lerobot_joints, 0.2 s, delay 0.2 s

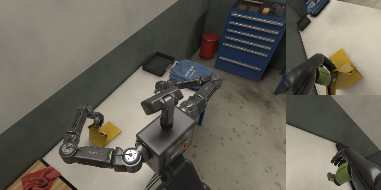R joints 65 87 -72 141 35 -75 81, 404 -340 201, 20 -7 -98, 93 -31 21, 31, tips 15 24 124, 21 70 125, 4 70 125, -13 71 122, -28 73 109. L joints 91 42 -94 90 101 -72 -37, 493 175 166, -4 31 -95, -13 94 31, 3, tips 16 -38 123, 21 -56 125, 4 -57 125, -13 -51 121, -28 -53 109. Torso joints 440. Base. Camera -336 426 1294, 53 -43 -73, -68 -74 -6
{"right_j1.pos": 64.9, "right_j2.pos": 86.6, "right_j3.pos": -71.6, "right_j4.pos": 141.4, "right_j5.pos": 35.4, "right_j6.pos": -75.4, "right_j7.pos": 81.2, "right_grip.pos": 32, "right_thumb_x.pos": 15.0, "right_thumb_y.pos": 23.8, "right_thumb_z.pos": 124.1, "right_index_x.pos": 21.1, "right_index_y.pos": 69.8, "right_index_z.pos": 125.3, "right_middle_x.pos": 4.1, "right_middle_y.pos": 70.1, "right_middle_z.pos": 125.4, "right_ring_x.pos": -12.8, "right_ring_y.pos": 70.7, "right_ring_z.pos": 121.9, "right_little_x.pos": -27.7, "right_little_y.pos": 72.6, "right_little_z.pos": 109.3, "left_j1.pos": 90.8, "left_j2.pos": 42.4, "left_j3.pos": -93.5, "left_j4.pos": 90.1, "left_j5.pos": 101.4, "left_j6.pos": -71.6, "left_j7.pos": -36.9, "left_grip.pos": 3, "left_thumb_x.pos": 16.1, "left_thumb_y.pos": -38.3, "left_thumb_z.pos": 123.3, "left_index_x.pos": 21.2, "left_index_y.pos": -55.9, "left_index_z.pos": 124.9, "left_middle_x.pos": 4.1, "left_middle_y.pos": -56.6, "left_middle_z.pos": 124.9, "left_ring_x.pos": -12.5, "left_ring_y.pos": -50.9, "left_ring_z.pos": 121.2, "left_little_x.pos": -27.9, "left_little_y.pos": -53.0, "left_little_z.pos": 109.3, "t1.pos": 440.0, "forward.pos": 0.0, "left.pos": 0.0, "turn_left.pos": 0.0}

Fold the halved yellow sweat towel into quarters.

{"right_j1.pos": 65.0, "right_j2.pos": 86.6, "right_j3.pos": -71.5, "right_j4.pos": 141.4, "right_j5.pos": 35.6, "right_j6.pos": -75.5, "right_j7.pos": 81.2, "right_grip.pos": 33, "right_thumb_x.pos": 15.2, "right_thumb_y.pos": 24.4, "right_thumb_z.pos": 124.1, "right_index_x.pos": 21.1, "right_index_y.pos": 70.2, "right_index_z.pos": 125.2, "right_middle_x.pos": 4.1, "right_middle_y.pos": 70.1, "right_middle_z.pos": 125.4, "right_ring_x.pos": -12.8, "right_ring_y.pos": 70.8, "right_ring_z.pos": 121.9, "right_little_x.pos": -27.7, "right_little_y.pos": 72.8, "right_little_z.pos": 109.3, "left_j1.pos": 90.9, "left_j2.pos": 33.4, "left_j3.pos": -98.0, "left_j4.pos": 86.7, "left_j5.pos": 97.8, "left_j6.pos": -71.0, "left_j7.pos": -31.0, "left_grip.pos": 0, "left_thumb_x.pos": 17.0, "left_thumb_y.pos": -51.1, "left_thumb_z.pos": 118.4, "left_index_x.pos": 20.6, "left_index_y.pos": -48.2, "left_index_z.pos": 122.0, "left_middle_x.pos": 4.3, "left_middle_y.pos": -52.9, "left_middle_z.pos": 123.1, "left_ring_x.pos": -12.5, "left_ring_y.pos": -50.7, "left_ring_z.pos": 121.2, "left_little_x.pos": -27.9, "left_little_y.pos": -53.0, "left_little_z.pos": 109.4, "t1.pos": 439.2, "forward.pos": 0.1, "left.pos": 0.0, "turn_left.pos": 0.0}
